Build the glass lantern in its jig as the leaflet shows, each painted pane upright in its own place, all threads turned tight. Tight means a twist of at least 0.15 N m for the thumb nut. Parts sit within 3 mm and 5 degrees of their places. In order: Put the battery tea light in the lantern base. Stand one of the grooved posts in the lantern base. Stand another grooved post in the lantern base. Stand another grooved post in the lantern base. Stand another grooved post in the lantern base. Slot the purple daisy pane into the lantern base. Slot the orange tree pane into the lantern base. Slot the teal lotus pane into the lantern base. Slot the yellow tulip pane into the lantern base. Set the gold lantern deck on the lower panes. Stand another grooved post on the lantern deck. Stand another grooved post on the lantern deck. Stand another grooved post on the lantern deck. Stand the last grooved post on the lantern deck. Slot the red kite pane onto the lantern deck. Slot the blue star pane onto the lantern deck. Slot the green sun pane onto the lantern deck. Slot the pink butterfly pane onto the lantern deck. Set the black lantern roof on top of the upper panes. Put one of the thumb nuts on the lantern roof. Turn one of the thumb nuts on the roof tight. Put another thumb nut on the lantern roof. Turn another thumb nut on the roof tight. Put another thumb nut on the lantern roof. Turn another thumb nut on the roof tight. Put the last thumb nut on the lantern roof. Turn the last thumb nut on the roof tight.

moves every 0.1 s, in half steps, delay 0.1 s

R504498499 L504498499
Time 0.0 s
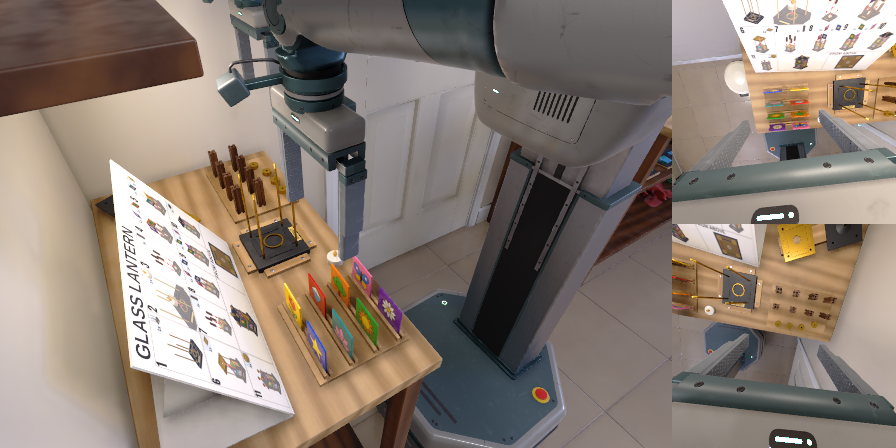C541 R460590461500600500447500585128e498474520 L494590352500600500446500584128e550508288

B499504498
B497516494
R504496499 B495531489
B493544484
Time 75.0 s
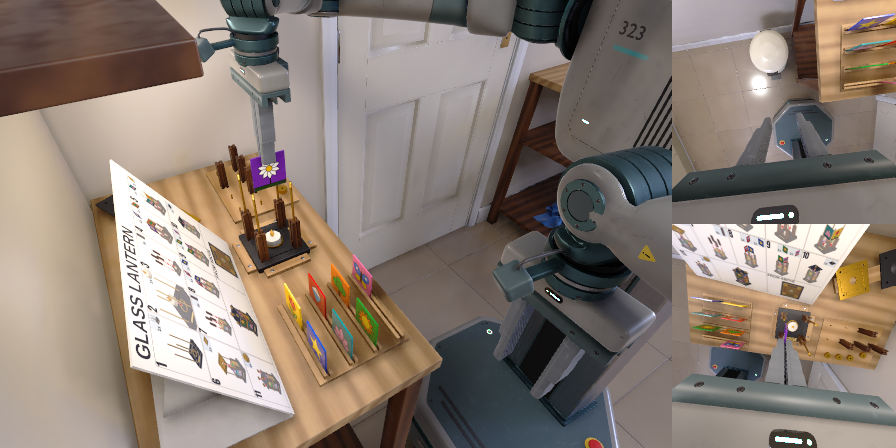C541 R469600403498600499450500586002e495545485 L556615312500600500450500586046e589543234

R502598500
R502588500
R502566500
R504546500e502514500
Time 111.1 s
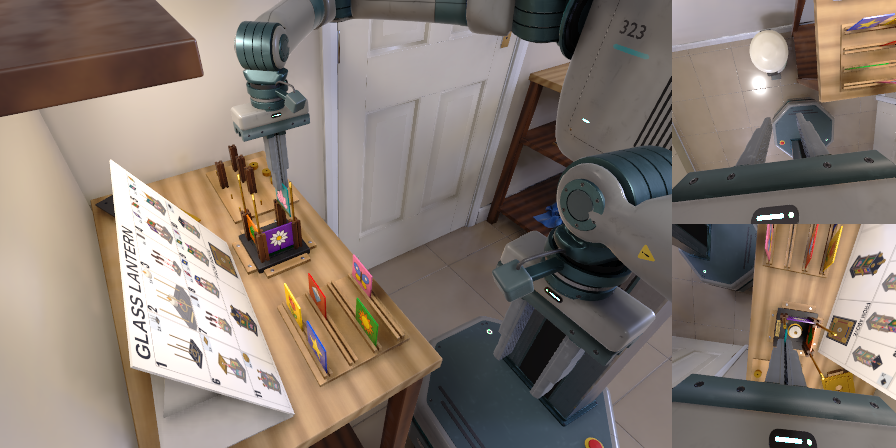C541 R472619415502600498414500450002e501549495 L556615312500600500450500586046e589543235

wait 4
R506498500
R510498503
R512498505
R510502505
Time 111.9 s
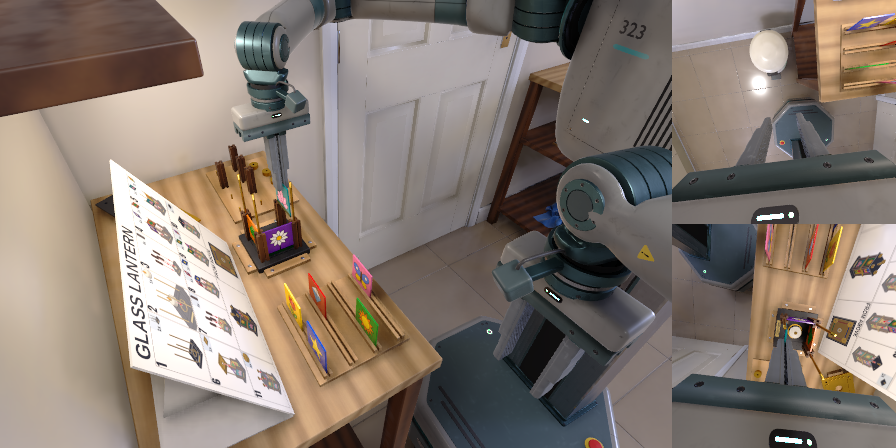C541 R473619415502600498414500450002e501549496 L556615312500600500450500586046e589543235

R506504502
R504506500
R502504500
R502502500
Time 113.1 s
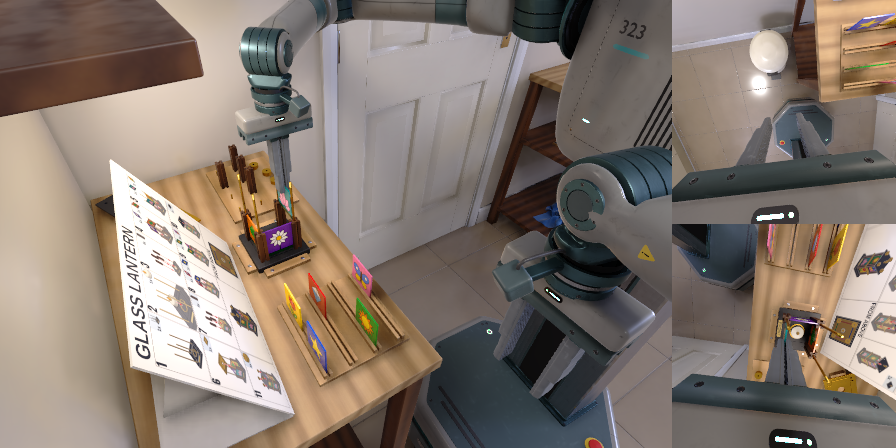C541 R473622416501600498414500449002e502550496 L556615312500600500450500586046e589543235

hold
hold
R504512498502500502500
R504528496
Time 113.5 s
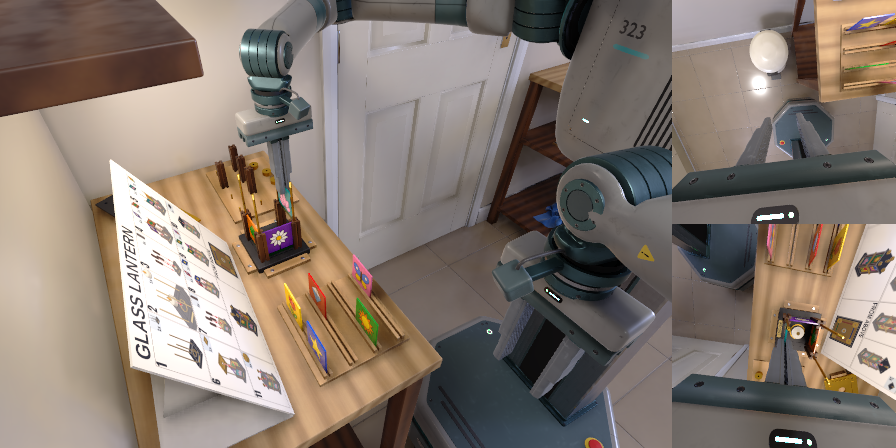C541 R473622416501600499414500450002e502550496 L556615312500600500450500586046e589543235

R504550496
R502562496
R502564498
R504558500
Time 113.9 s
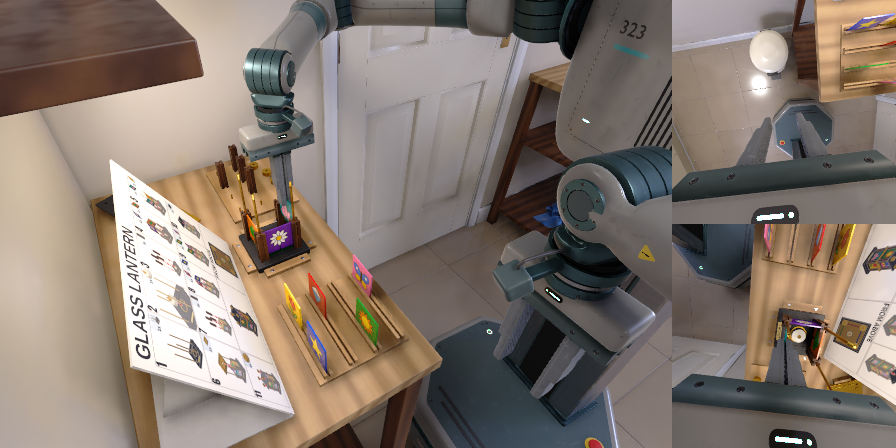C541 R473632415501600500414501449002e502554495 L556615312500600500450500586046e589543235

R504542500
R504528500
hold
hold
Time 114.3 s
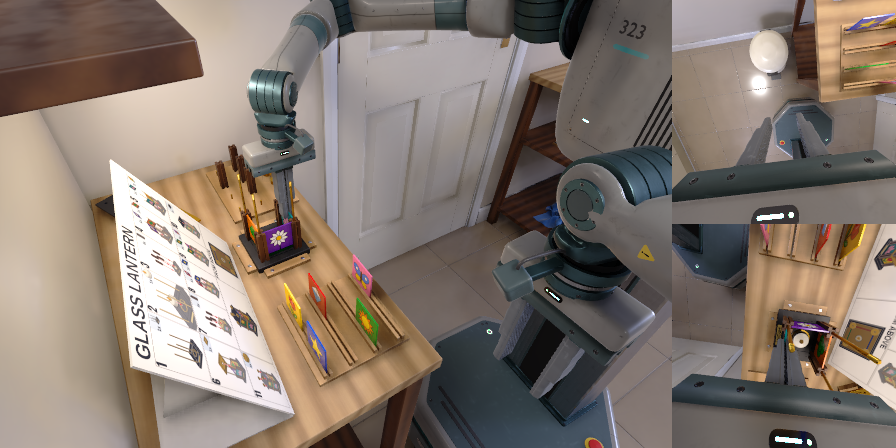C541 R474638415500600500414500449002e502556494 L556615312500600500450500586046e589543235

hold
R502500500500500500520
hold
hold
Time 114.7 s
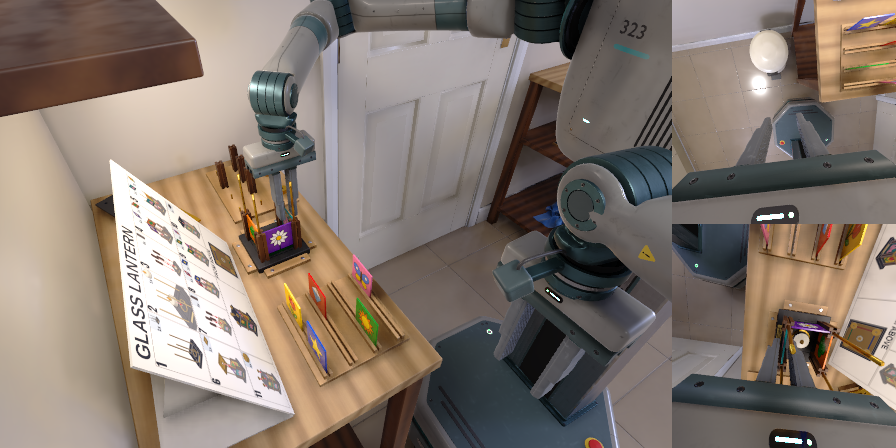C541 R474638415500600500414500449022e502556494 L556615312500600500450500586046e589543235

R502498498
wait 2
R502474500
R502446500
R502408500e496464502
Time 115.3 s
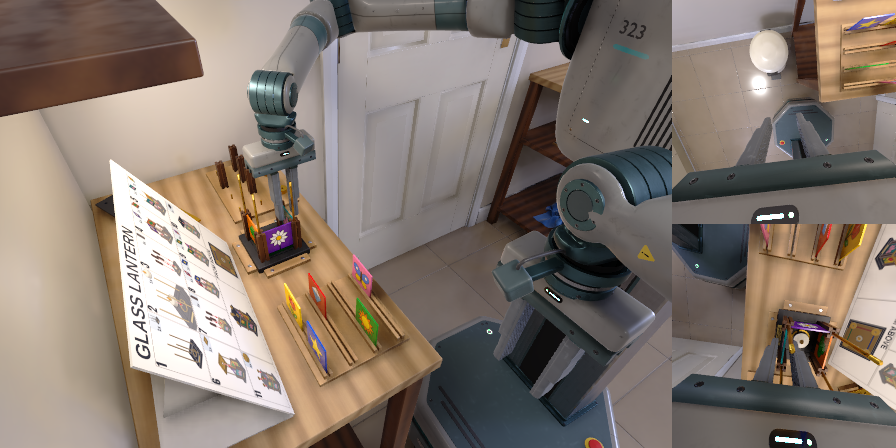C541 R473635415500600499414500449022e502555495 L556615312500600500450501586046e589543235

R502384500e494454500
R502366500e494450500
R504366498502502500500e492448497
R505394490502514500500e487464485
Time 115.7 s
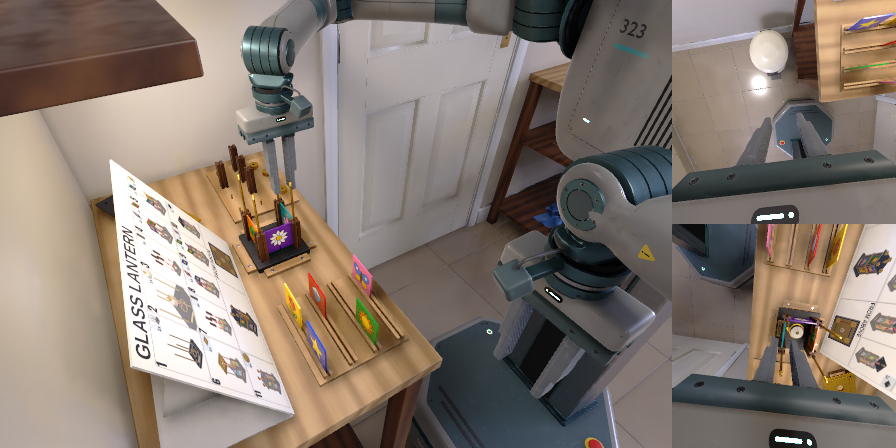C541 R473615415500600499414500450022e501547496 L556615312500600500450501586046e589543235

R505428482502528498500e484478479
R506462474500540498500e482488474
R506484472500546498500
R506494470500548500500
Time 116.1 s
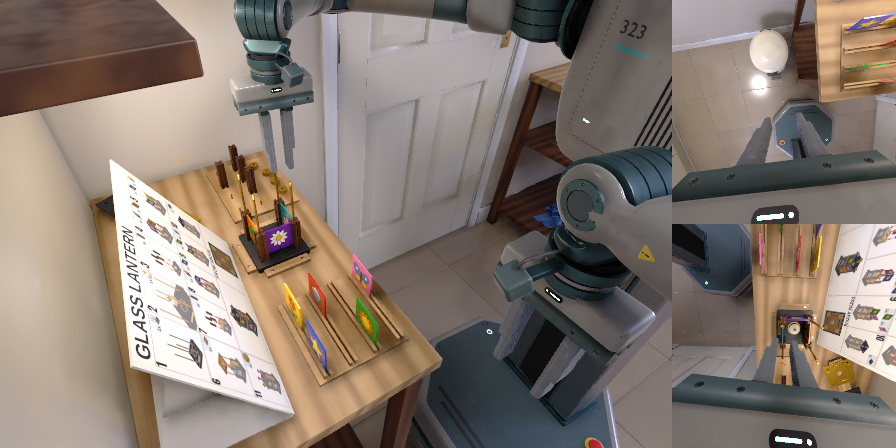C541 R474606412500600500405500467022e499544493 L556615312500600500450501586046e589543235

R506496470500548500500
R509498469500548500500
R506498470500548500500
R506498470500548500500
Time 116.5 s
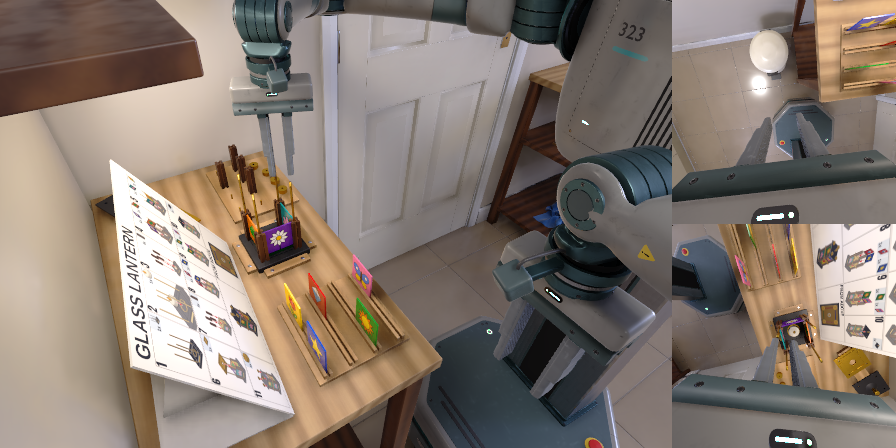C541 R475606407500600500400500495022e497544489 L556615312500600500450501586046e589543235

R506498470500548500500
R506498470500548500500
R506498470500548500500
R506498470500548500500
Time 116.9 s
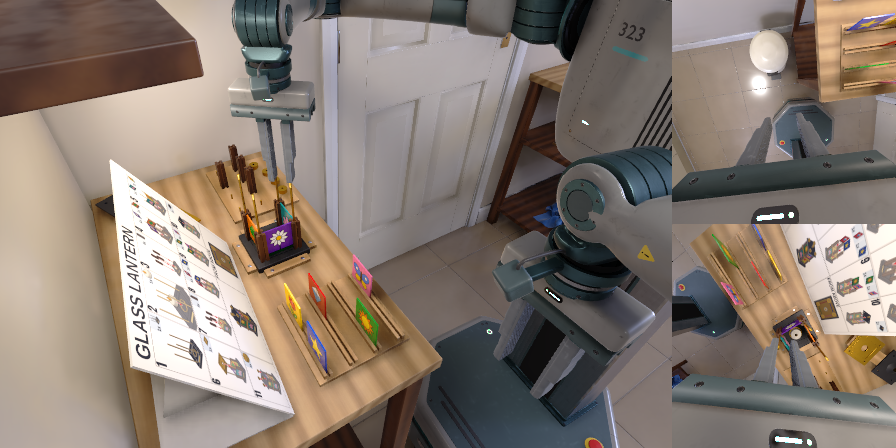C541 R475606402500600500403500523022e494545484 L556615312500600500450501586046e589543235

R506498470500548500500
R506498470500548500500
R506498472500548500500
R506498472500550500500
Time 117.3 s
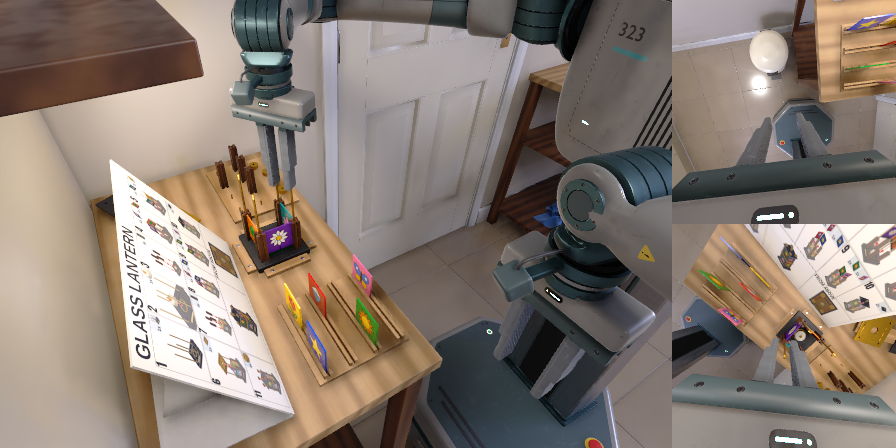C541 R476606397500600500413500550022e492545480 L556615312500600500450500586046e589543235

R506498470500548500500
R506498470500548500500e488500473
R506500470500548500500e488500471
R506504470500548500500e488498471
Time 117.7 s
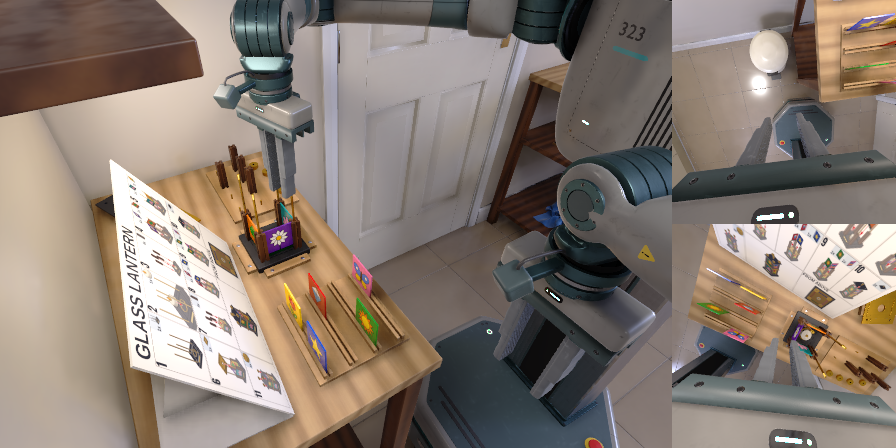C541 R476606392500600500431500572022e490545476 L556615312500600500450500586046e589543235

R506508470500548500500
R506510470500548500500
R506512470500548500500
R506514472500548500500
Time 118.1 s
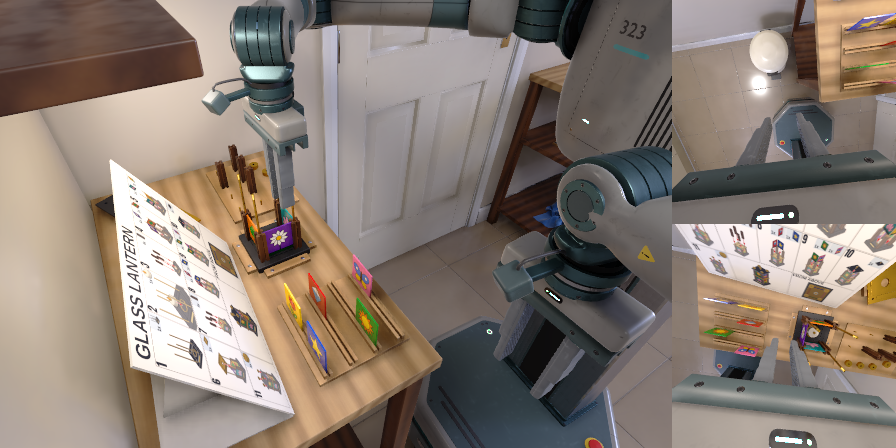C541 R477608388501600500450500587022e489546472 L556615312500600500450500586046e589543235

R506516470500548502500
R506516470500548502500
R506516470500548500500
R506516470498548500500
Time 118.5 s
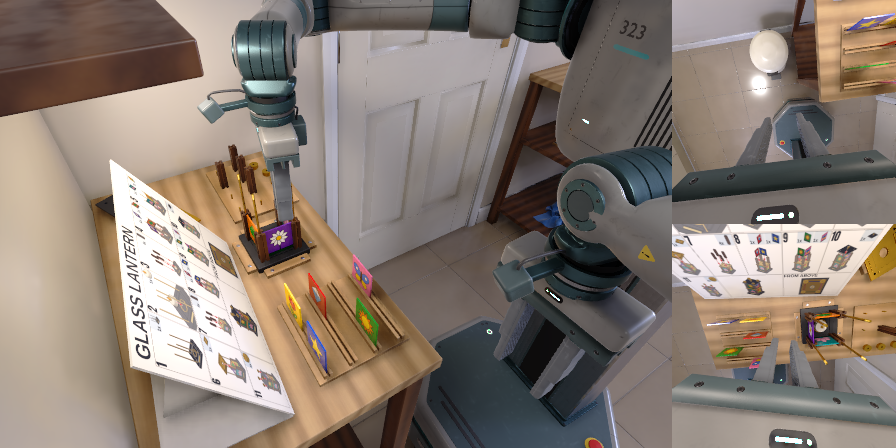C541 R478611383500600500477500597022e488548467 L556615312500600500450500586046e589543235

R506514470498548500500
R506514470500548500500
R506514470500548500500
R506516472500548500500
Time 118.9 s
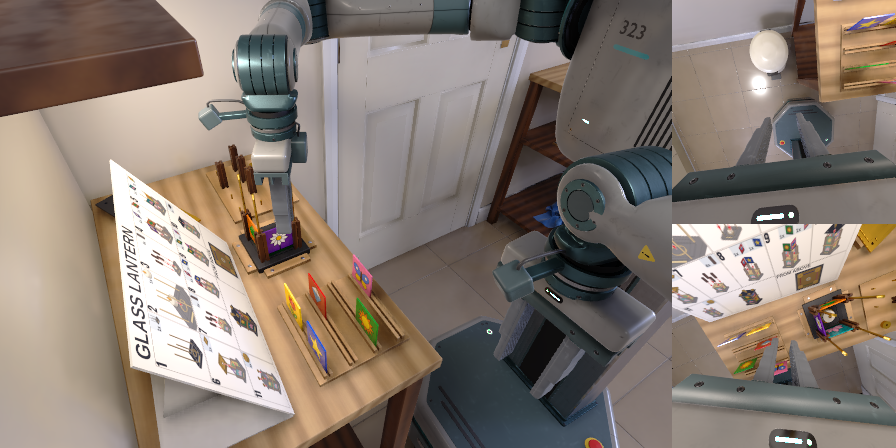C541 R478614377500600500508500600022e486551462 L556615312500600500450500586046e589543235

R506516472500548500500
R506516472500548500500e494508471
R506516472500548500500
R506514470500548502500
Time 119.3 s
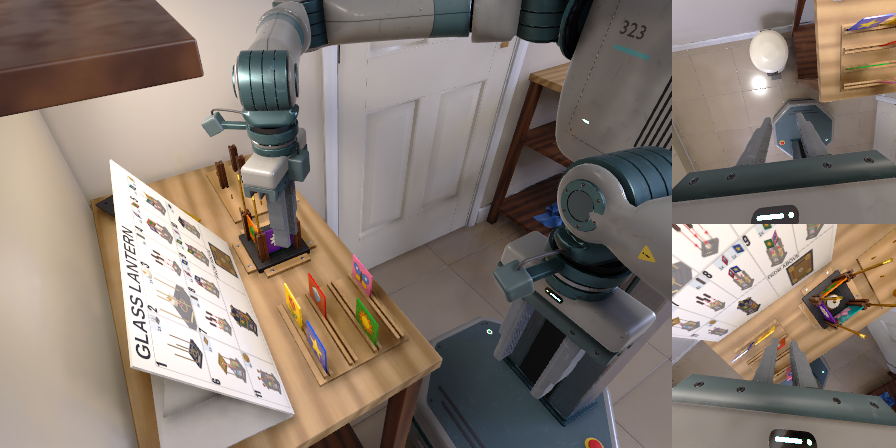C541 R479617372501600500536500593022e485552457 L556615312500600500450500586046e589543235

R506514470500548502500
R506514470500548500500
R506516472500548500500
R506516472500548500500
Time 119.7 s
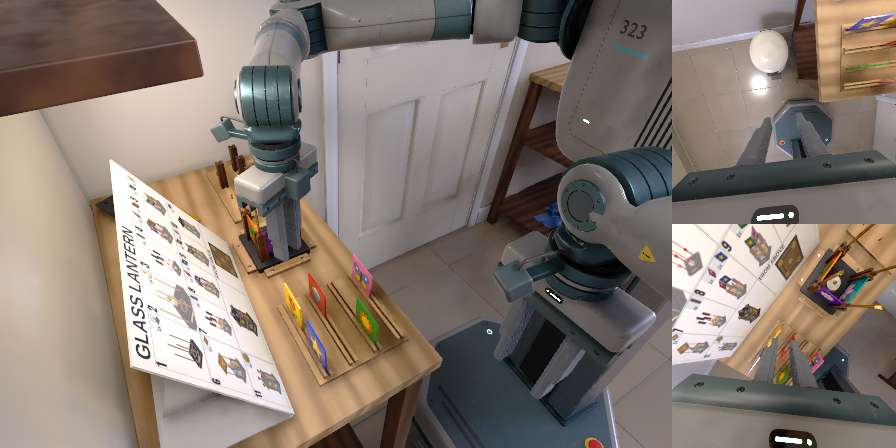C541 R480619368500600500558500582022e485554453 L556615312500600500450500586046e589543235

R506516472500546500500
R504510480498532500500
hold
hold
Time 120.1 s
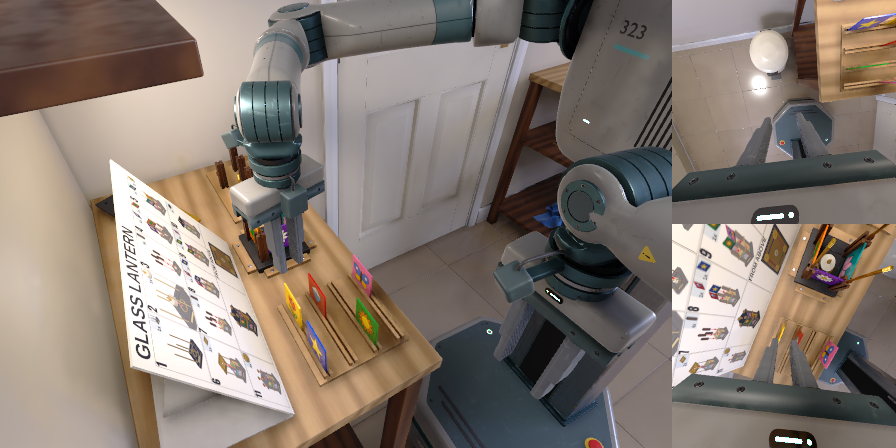C541 R480622364501600500575500566022e484557449 L556615312500600500450500586046e589543235

R504498500500502502500
hold
hold
R502498500500500500500
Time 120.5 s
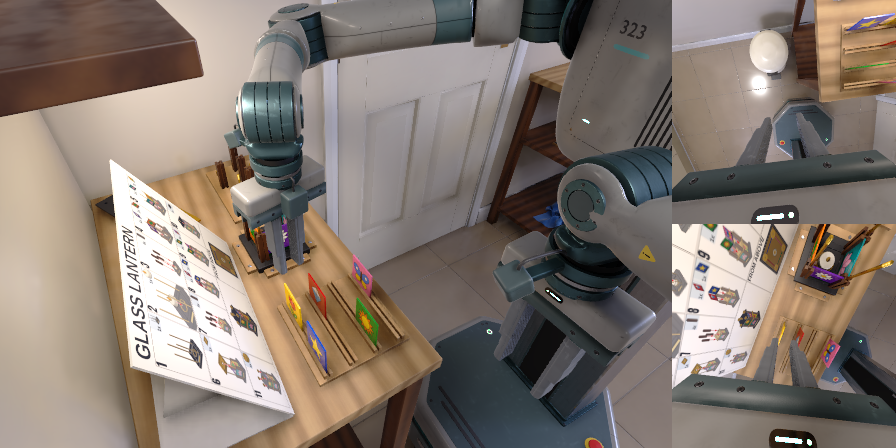C541 R480622364500600500576500565022e485557449 L556615312500600500450500586046e589543235

R502500496500508500500
R503506488500522500500
R503518482500530500500
R503536482500530500500
